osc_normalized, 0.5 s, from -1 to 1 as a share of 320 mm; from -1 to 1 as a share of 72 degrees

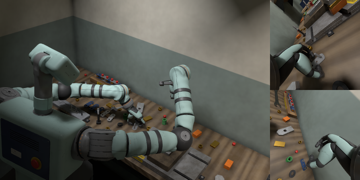R 610 -306 174, 0 0 -100, 91 41 0, 19, tips 14 17 91, 14 61 92, 5 37 62. L 498 -175 2, -1 0 -100, -15 99 0, 18, tips 14 -18 91, 14 -61 91, 5 -37 62. Base. Camera -497 -643 942, 75 37 -55, 46 -89 4

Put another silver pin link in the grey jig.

[0.000, 0.000, 0.000, 0.000, 0.000, 0.000, 0.54, 0.000, 0.000, 0.000, 0.000, 0.000, 0.000, 0.000, 0.000, 0.000, 0.000, -0.002, -0.009, 0.000, 0.000, 0.000, 0.70, 0.003, -0.013, 0.000, 0.003, 0.012, 0.002, 0.000, 0.000, 0.004, 0.000, 0.000, 0.000]
